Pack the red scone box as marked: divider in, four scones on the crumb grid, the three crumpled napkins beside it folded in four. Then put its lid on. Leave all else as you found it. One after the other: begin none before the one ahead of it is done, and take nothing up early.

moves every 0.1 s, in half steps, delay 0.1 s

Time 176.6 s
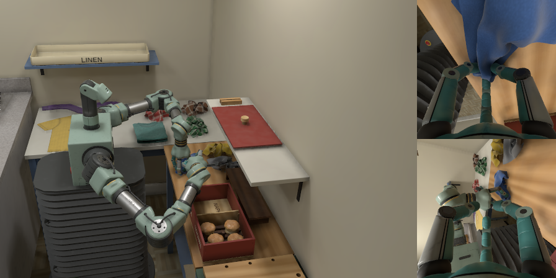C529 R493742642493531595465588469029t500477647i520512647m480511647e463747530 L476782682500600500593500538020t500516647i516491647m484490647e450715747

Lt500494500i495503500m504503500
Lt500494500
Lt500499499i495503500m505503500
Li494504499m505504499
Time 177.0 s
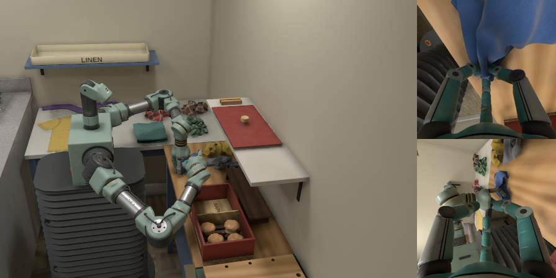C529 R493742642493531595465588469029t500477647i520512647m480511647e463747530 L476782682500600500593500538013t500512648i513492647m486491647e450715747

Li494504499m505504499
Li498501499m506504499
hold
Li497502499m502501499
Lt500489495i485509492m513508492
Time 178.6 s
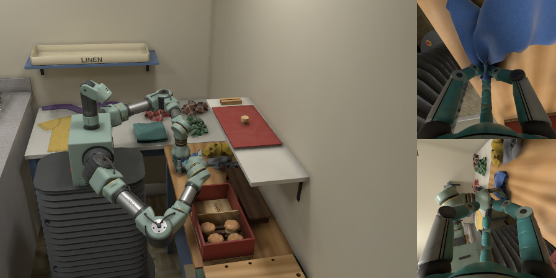C529 R494742642493531595464588469029t500477647i520512647m480511647e463747530 L476781682500600500593500538003t500509645i508496646m491495646e449714747

L505438518502500496500
L507432520502500494500
L507428522502500494500
L507428522504500494500
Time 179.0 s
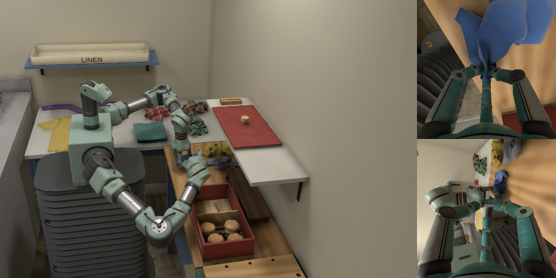C529 R493742642493531595465588469029t500477647i520512647m480511647e463747530 L477772685502600501593497538003t500509645i508496646m491495646e447708749

L507428524504498494500
L509430526504496494500
L512430527502494494500
L512430527502494494500
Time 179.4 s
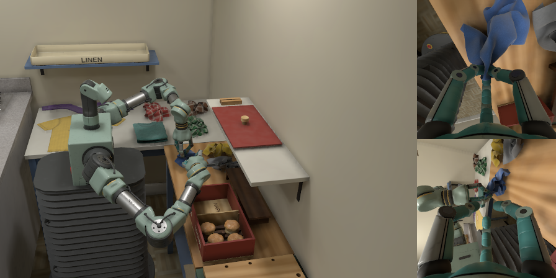C529 R493742642493531595464588469029t500477647i520512647m480511647e463747530 L479759690507600503592492539003t500509645i508496646m491495646e443698751

L512430527502494492500
L510432527504494492500
L509432526504494492500
L509430524504494492500
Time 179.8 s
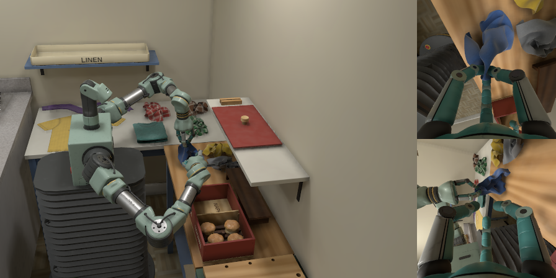C529 R493742643493531595464588469029t500477647i520512647m480511647e463747530 L482747694511599505590488542003t500509645i508496646m491495646e439690752

L507428520504494492500
L505426516502494492500
L503426512502494494500
L502426508
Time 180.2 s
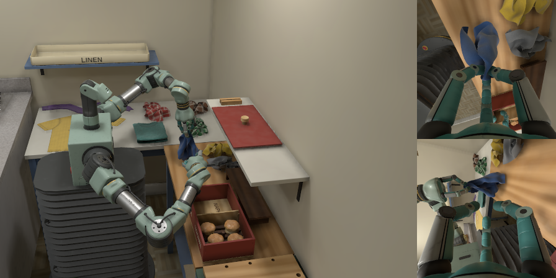C529 R493742643493531595464588469029t500477647i520512647m480511647e463747530 L483737697515599506588484544003t500509645i508496646m491495646e436685752

L502426506502496496500
L500424506500494496500
L500424506500494496500
L498424506500494498500
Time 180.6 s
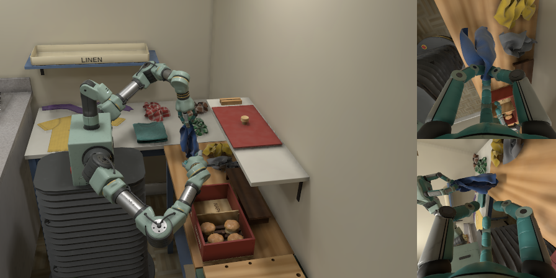C529 R493742642493531595464588469029t500477647i520512647m480511647e463747530 L484724698517598507586481547003t500509645i508496646m491495646e432678750

L500424504500494498500
L498426502500494498500
L498430500500494498500
L498438502
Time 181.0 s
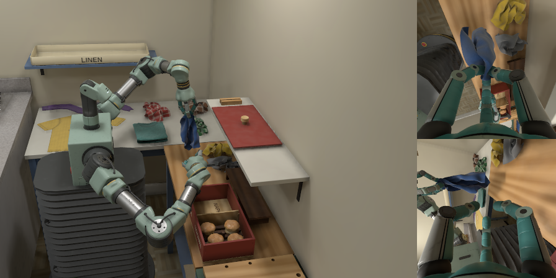C529 R493742643493531595464588469029t500477647i520512647m480511647e463747530 L485710699518598508584480550003t500509645i508496646m491495646e428669745

L498452502500496498500
L498464502
hold
hold
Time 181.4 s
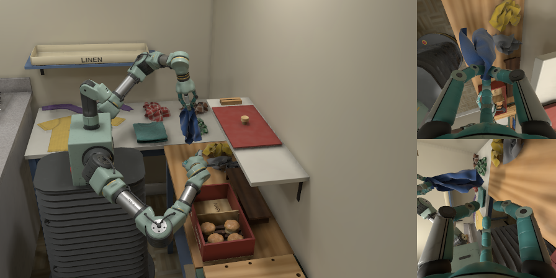C529 R493742642493531595465588469029t500477647i520512647m480511647e463747530 L485702699519598508583480552003t500509645i508496646m491495646e427665743

L496496500
hold
hold
hold
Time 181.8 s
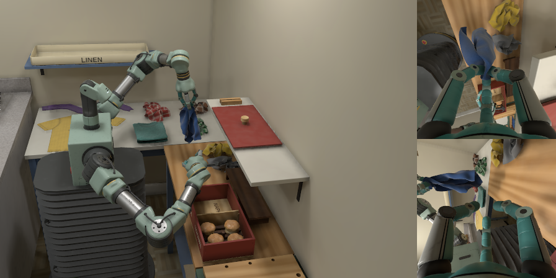C529 R493742643493531595464588469029t500477647i520512647m480511647e463747530 L485701699519598508583480552003t500509645i508496646m491495646e427664743

L498498502
hold
hold
hold
hold
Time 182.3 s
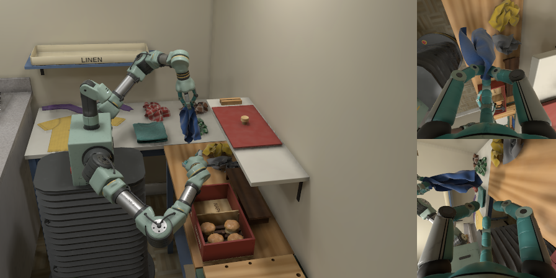C529 R493742642493531595464588469029t500477647i520512647m480511647e463747530 L485701699519598508583480552003t500509645i508496646m491495646e427664743

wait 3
R498496504502500500500t500498500i501501500m498501500 L496496500500504500500
R500496506t500497500i503501500m497502500 L494492500500510500500
R501494510506500500500t500497500 L494488500500516498500
R503494514506500502500 L492486500500522498500
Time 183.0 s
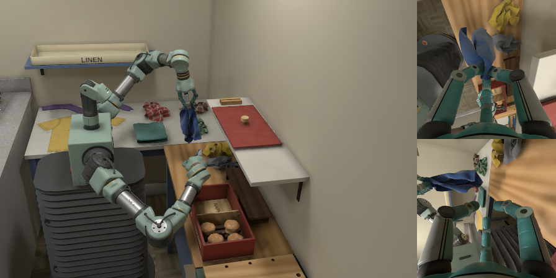C529 R494742643493530595464588469033t500475647i521512647m479513647e464748530 L485701699519598507585480549003t500509645i508496646m491495646e426664743

R503494518508498502500 L492484500500526500500
R505492520510498501500 L490484501500530500500
R503492520510498501500 L490482501500532500500
R503492520510500503500 L490482501500532500500
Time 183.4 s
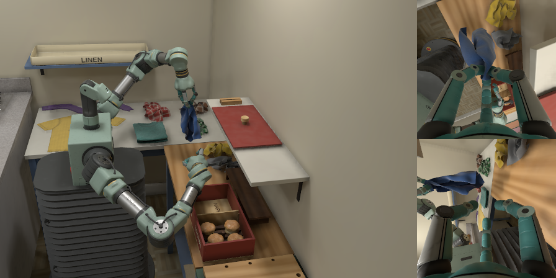C529 R495741646492525596464590474036t500474647i522513647m478513647e465751533 L484698699520598504591479536003t500509645i508495646m491495646e424664744

R503494522510500503500 L490482499500532500500
R503494522510500503500 L490482501500532500500
R503494522512498501500 L490482501500532500500
R501492520510498501500 L490482501500532500500
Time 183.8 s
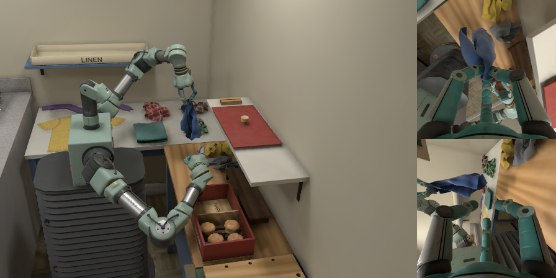C529 R496741649491520598462590478036t500474647i522513647m478513647e466753535 L483696699521598501596480520003t500509645i508495646m491495646e423663745

R501492520510498501500 L490482499500532500500
R501492520510500501500 L490482499500532500500
R501492522510500503500 L490480501500532500500
R501494522510500503500 L490482501500532500500
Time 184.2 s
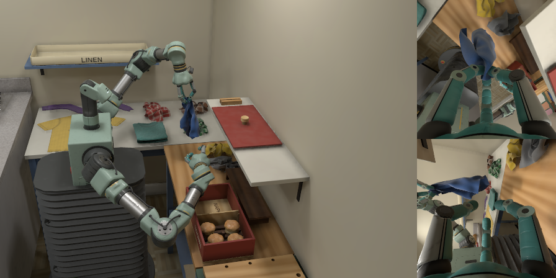C529 R496739653490513599462591484036t500474647i522513647m478513647e467757540 L481693698520598496598480499002t500509645i508495646m491495646e422662745

R501494522510498503500 L490482501500532500500
R501494522510498501500 L492482500500532500500
R501492520510498501500 L492482500500532500500
R499492520508500502500 L492482498500532500500
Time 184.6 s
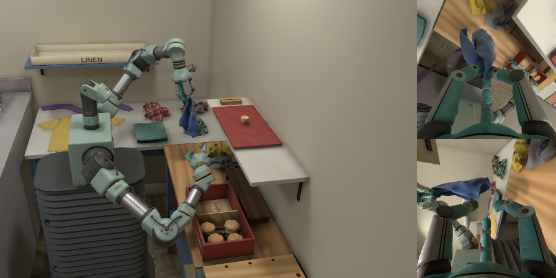C529 R497739656489507599460591489036t500474647i522513647m478513647e468760543 L480691698519598493596480482002t500509645i508495646m491495646e421662745

R499492520508500502500 L490482499500532498500
R499492522508500502500 L490482499500532498500
R499494522508498504500 L490482499500532500500
R499494522508498504500 L490482499500532500500
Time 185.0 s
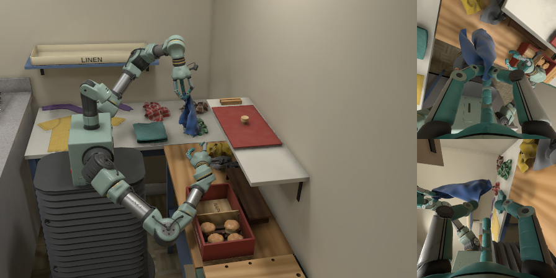C529 R497737660489502599459591494036t500474647i522513647m478513647e469763547 L479687698518598489590479462002t500509645i508495646m491495646e420661745

R499494520508498504500 L492482498500532500500t500479486
R499492520508498502500 L492482498500532500500
R497492520508498502500 L490482499500532500500
R497492522508500502500 L490482499500532500500
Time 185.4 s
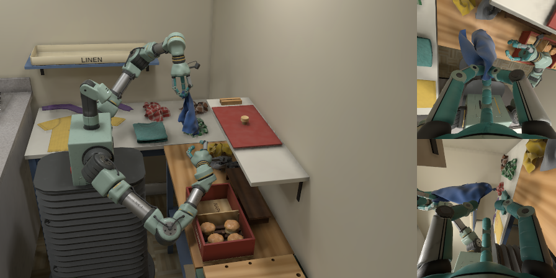C529 R498737663487497599457590497036t500474647i522513647m478513647e469765551 L478685698516598486582479447002t500509645i508495646m491496646e419660744

R497496522508500504500 L490482499500532500500
R499498522508498504500 L494482498500532500500
R499502524508498504500 L496484500500532500500
R502506526506498504500 L500486500500532500500
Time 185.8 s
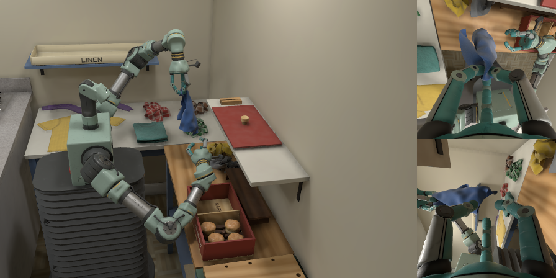C529 R497735667487492599457590502036t500474647i522513647m478513647e470768556 L475681697512598483569479431002t500509645i508495646m491496646e419658742

R501498522506500504500 L498486500500528500500
R495492516506498504500 L490482497500526500500
R493492512506498502500 L488484497500520500500
R495496510 L492488498500516500500
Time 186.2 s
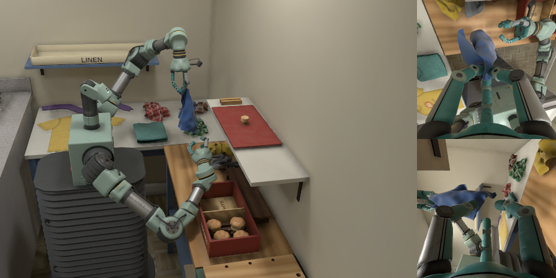C529 R498735670486488598455589505036t500474647i523513647m478513647e470770559 L475679697509598481557479420002t500509645i507495646m491496646e418657741

hold
hold
hold
R500502504500500502500
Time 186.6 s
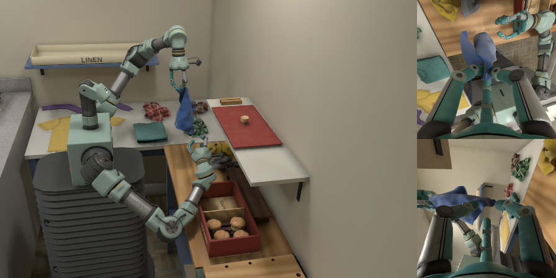C529 R497734671486487598456589506036t500474647i523513647m478513647e470770560 L475678697508598481552479417002t500509645i507495646m491496646e419656740

hold
hold
hold
hold
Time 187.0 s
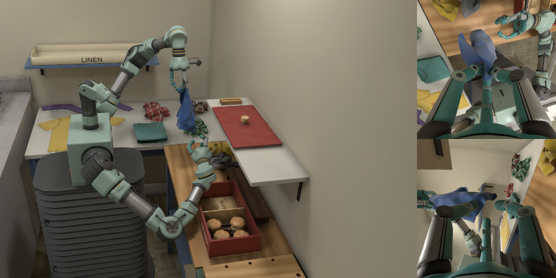C529 R497734671486486598455589506036t500474647i523513647m478513647e470770560 L475679697508598481552479417002t500509645i507495646m491496646e419656740

L502500500
hold
hold
L500498502
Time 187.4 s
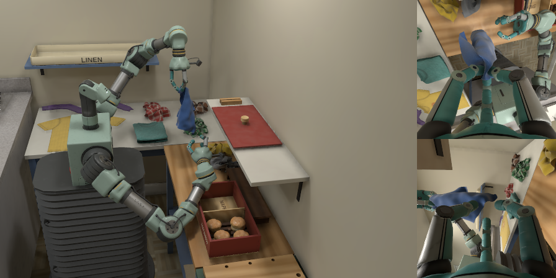C529 R497734671486486598455589506036t500474647i523513647m478513647e470770560 L475679697508598481552480417002t500509645i507495646m491496646e419656740

hold
hold
hold
hold
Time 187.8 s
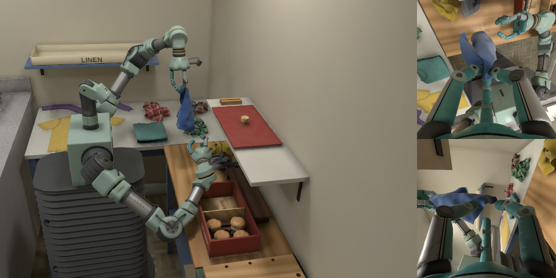C529 R497734671486486598455589506036t500474647i523513647m478513647e470770560 L475679697508598481552479417002t500509645i507495646m491496646e419656740

hold
hold
hold
hold
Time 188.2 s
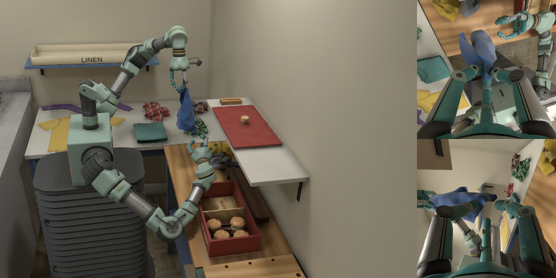C529 R497734671486486598455589506036t500474647i523513647m478513647e470770560 L475679697508598481552479417002t500509645i507495646m491496646e419656740

hold
hold
hold
hold
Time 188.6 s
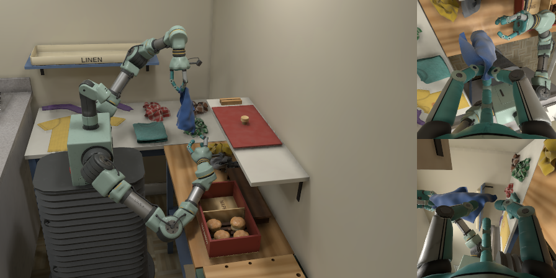C529 R497734671486486598455589506036t500474647i523513647m478513647e470770560 L475679697508598481552479417002t500509645i507495646m491496646e419656740

hold
Re502496498
Re507478486
Re514458473
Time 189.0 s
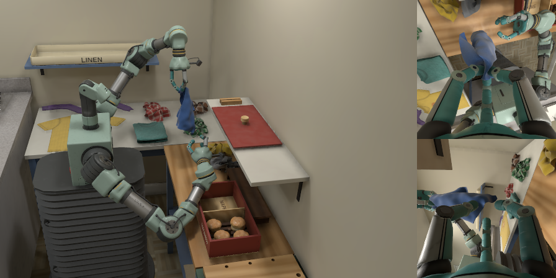C529 R497734671486486598455589506036t500474647i523513647m478513647e471770559 L475679697508598481552479417002t500509645i507495646m491496646e419656740

Re518446467
Re518442469
R494496498e517444473
Re517446479
